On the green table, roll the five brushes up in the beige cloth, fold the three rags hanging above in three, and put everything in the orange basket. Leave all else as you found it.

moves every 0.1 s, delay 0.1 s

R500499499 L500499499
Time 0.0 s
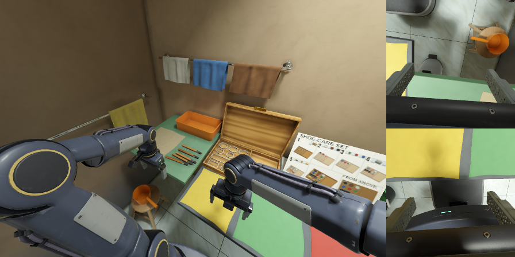C535 R531635307500600500588500453110e568542247 L452635347500600500412500547110e438542278 E528535

E510505
E535517
E568534
E595548
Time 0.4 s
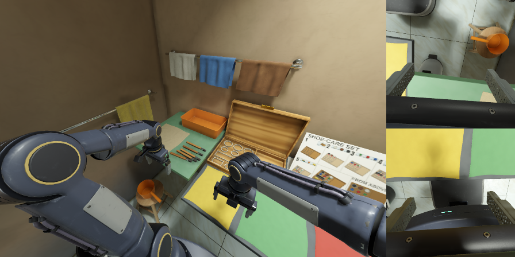C537 R536634305500600500585500447110e569541242 L461634351500600500415500553110e442542283 E532537

E608554
E599549
R500500498 E571535
hold
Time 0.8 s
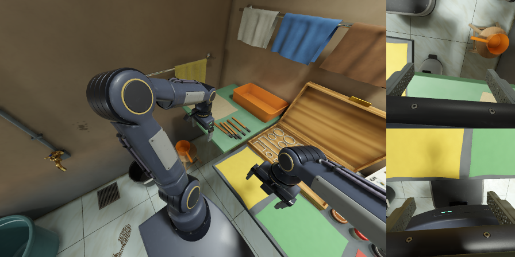C550 R564630284500600500555500417110e568537214 L515630357500600500445500583110e469537303 E557549

hold
hold
hold
hold
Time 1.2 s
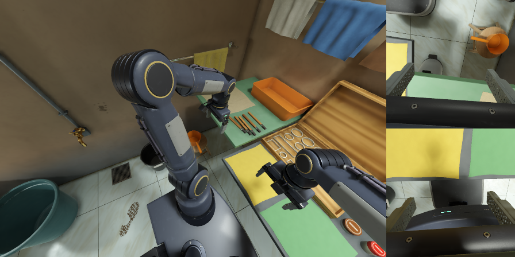C552 R569629278500600500547500412110e566536208 L526629356500600500453500588110e476537306 E562552

hold
R500499497500499500500 L500499498500501500500
R503499489500493500500 L504499498500508500500
R506498479500487500500 L508499498500515500500
R508497473501483500500 L510499498500518500500
R508497473501483500500 L510499498501518500500
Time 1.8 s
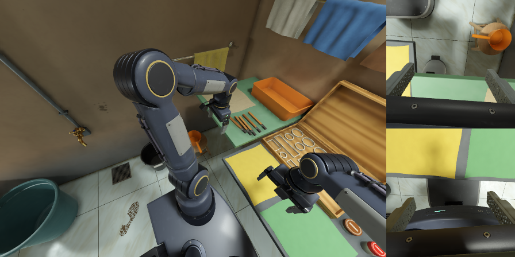C552 R570629274500600499556500417110e566536204 L528629355500600500463500593110e477537307 E562552

R509498473500483500500 L510499498501519500500
R509498473499484500500 L510499498500518500500
R508497473500483500500 L510499498500518500500
R508497473500483500500 L510499498500519500500
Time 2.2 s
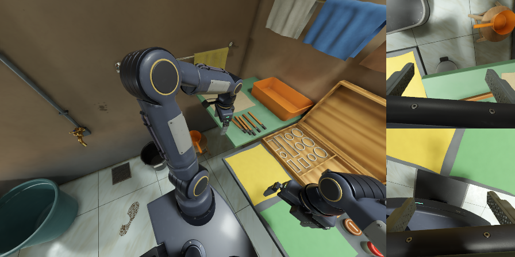C552 R574628263500600500574500433110e565535193 L532629355500600500489500599110e478537309 E562552

R508497473500483499500 L509499498500519499500
R508498473500483499500 L509499498500518499500
R507498472500483500500 L510499498500518500500
R508498473499483500500 L510499498500519500500
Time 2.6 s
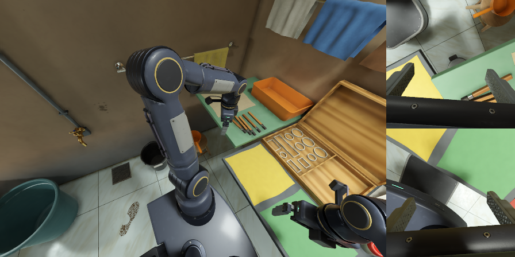C552 R578627252500600501589500454110e562536182 L536629355500600500516500599110e480537311 E562552

R508497474499484500500 L510500499500518500500
R508497474500483500500 L509500499500518500500
R508498474500483500500 L509499498500518500500
R508498473500483500500 L510499498501518499500
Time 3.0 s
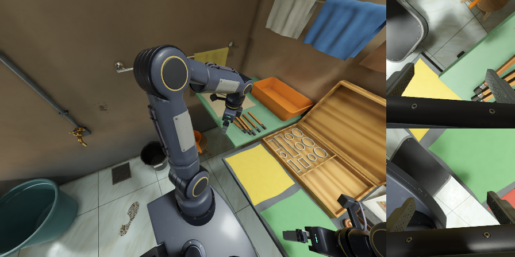C552 R581626241500600500597500477110e557537173 L541629354500600500542500591110e483538314 E562552

R508497474500484500500 L510499499501518500500
R508497474500483499500 L510499499500518500500
R508498473500483499500 L510499498500518500500
R508498473500483500500 L509499498500518500500
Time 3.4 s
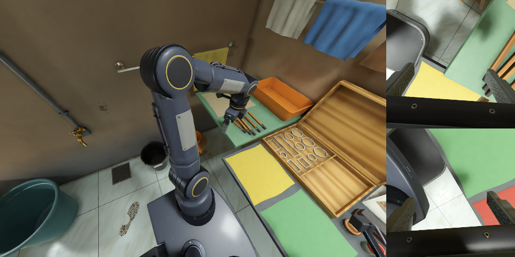C552 R585626230500600501600500502110e550539166 L545629354500600500565500576110e485538316 E562552

R508497473500483500500 L509500498500519500500
R508498474499483500500 L510500499500519500500
R508498474499483499500 L510499499500518499500
R508498475500484499500 L509499499500517499500
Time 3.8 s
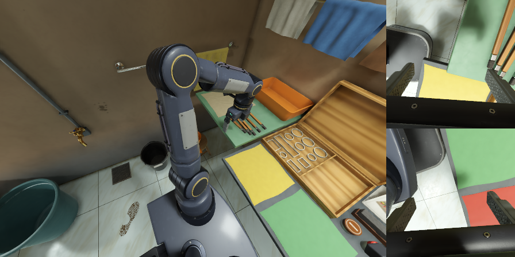C552 R588625219499600501596500526110e544541160 L550629354500600500583500555110e488538318 E562552

R504498484500490500500 L505499499500510500500
hold
hold
L499500500500500500500
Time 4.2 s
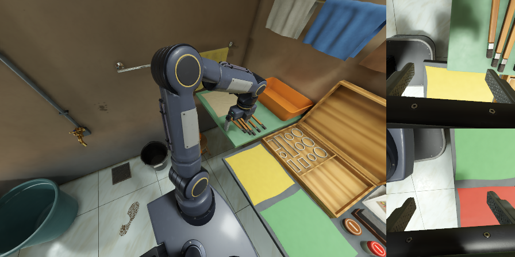C552 R591624213500600501591500541110e540543157 L552629353500600500591500541110e489539319 E562552

hold
L499499499
R499496500e501496499 L499495499e499496500
R499489500e501489499 L499488499e499489500
R500481499e500482500 L499481500e500482500
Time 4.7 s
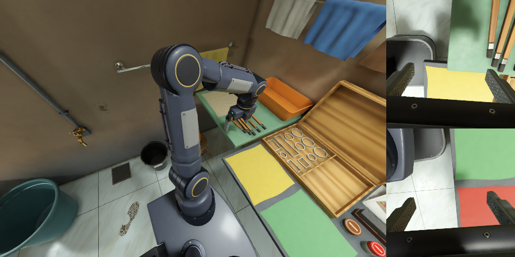C552 R591624213500600500591500541110e541543157 L552629353500600500591500541110e489539319 E562552

R500475499e499479499 L499476500e499478499
R499473499e499479499 L499473500e498478498
R499475500e499479499 L500475500e499478499
R499479500e500479500 L500479500e500479500
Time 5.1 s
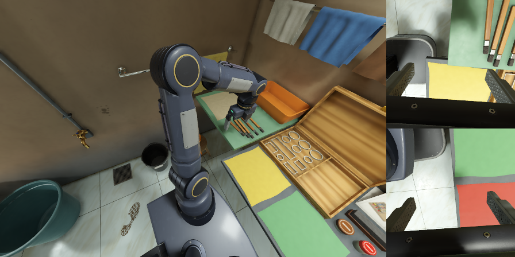C552 R591623213500600500591500541110e540543156 L552627353500600500591500541110e489539319 E562552

R499479500e500479500 L500479499e500479500
R499479499e500479500 L499478499e499479499
R499480499e500479500 L499479499e499479500
R500480499e500479500 L499479500e500479500
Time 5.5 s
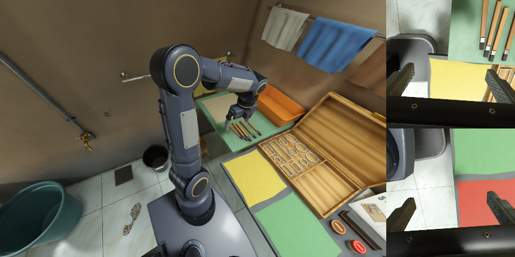C552 R591622213500600500591500541110e540543156 L552627353500600500591500541110e489539319 E562552

R500481500e501479501 L499481500e501480500
R500485500e501478502 L500485500e502480501
R499493499e501486501 L500493499e501487502
R499498499
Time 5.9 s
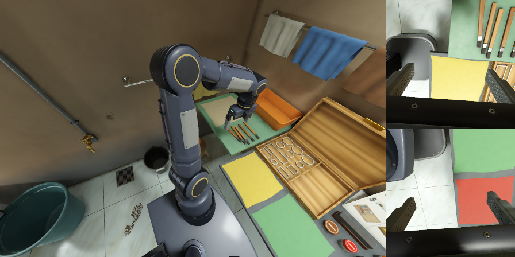C552 R591624213500600500591500541110e541543157 L552628354500600500591500541110e489539319 E562552

hold
hold
hold
hold
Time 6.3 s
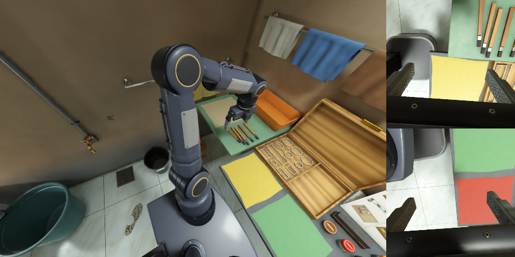C552 R591624213500600500591500541110e541543157 L552629353500600500591500541110e489539319 E562552

B503504502
B509512505
B516522509
B523531512
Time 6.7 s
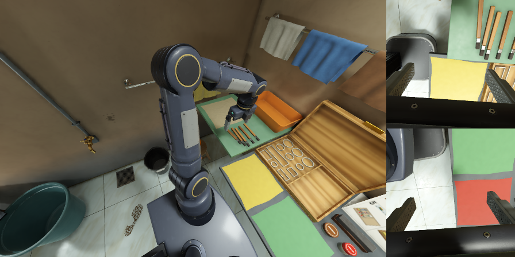C552 R591624213500600501591500541110e540543157 L552629354500600500591500541110e490539319 E562552

B528539515
B532545518
B535549520
B538554522
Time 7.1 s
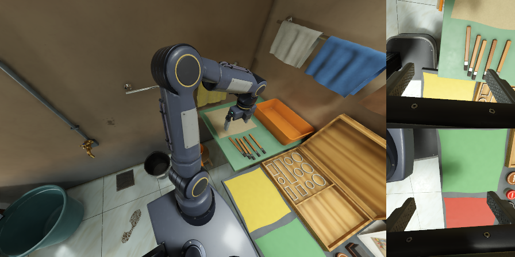C552 R591624213500600500591500541110e540543154 L552629354500600500591500541110e489539316 E562552

B540556523
B539554522
B538553522
B534548520
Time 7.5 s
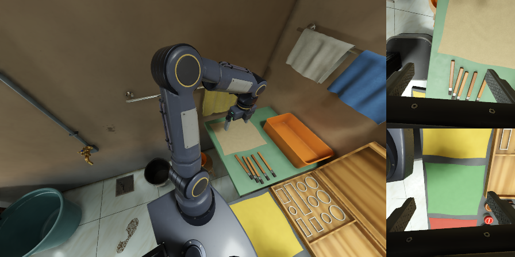C552 R591624212500600500591500541110e540543153 L552629353500600500591500541110e489539315 E562552

B531544518
B526536515
B521529512
B515520508
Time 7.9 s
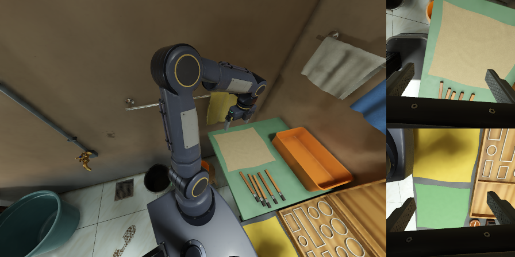C552 R591624212500600500591500541110e540543154 L552629353500600500591500541110e489539317 E562552

B508511504
hold
hold
hold
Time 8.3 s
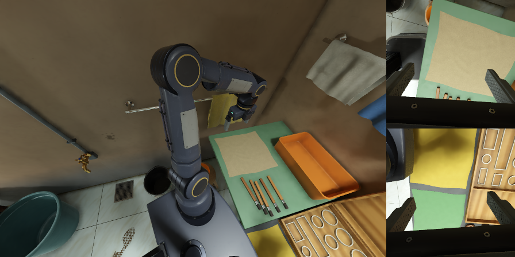C552 R591624212500600500591500541110e540543156 L552629353500600500591500541110e489539319 E562552

hold
hold
E490498
L499499499 E466495
